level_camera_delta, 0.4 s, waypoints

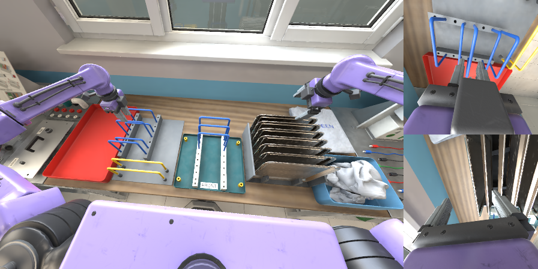R 410 416 400, 3 95 31, -9 31 -95, 94. L -362 494 411, 0 100 0, -9 0 -100, 30. Base. Head 5 58. Camera 1531, 0 85 53, 100 0 0

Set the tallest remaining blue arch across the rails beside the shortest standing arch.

R500500500 L500545500500500500490 B500500500
